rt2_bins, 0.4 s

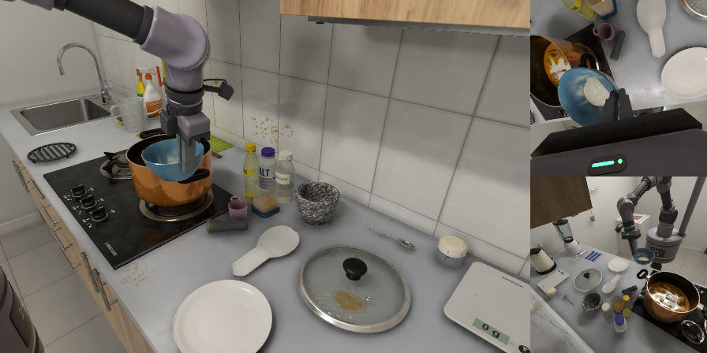R 529 -70 262, 5 26 -97, -10 -96 -26, 6. Camera 217 -634 588, 61 62 -50, 72 -70 0

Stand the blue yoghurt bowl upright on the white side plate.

0 102 64 100 131 129 125 255
